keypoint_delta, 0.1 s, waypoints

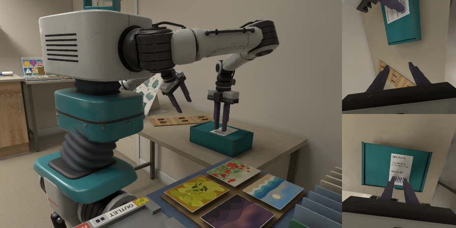R 224 316 983, 0 100 0, 68 0 -73, 30. L 71 254 1144, 42 82 39, -60 57 -56, 70. Base. Camera 415, 1 26 97, 100 -2 0

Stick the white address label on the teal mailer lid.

R495510492498500502498500502 L499501499502499502502498500 B500500500
